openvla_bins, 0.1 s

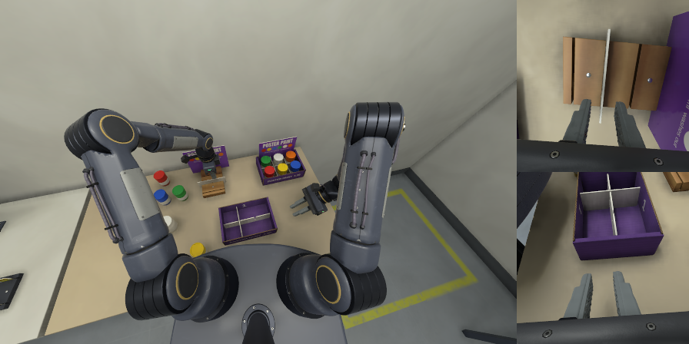R 153 161 727, -73 53 44, -24 -80 55, 24. L -215 7 828, 0 57 82, -25 -80 55, 28. Base. Head -1 55. Camera 787, 0 -57 -82

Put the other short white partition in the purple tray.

128 128 128 128 128 128 56 128 134 136 128 128 128 65 128 128 128 128 128
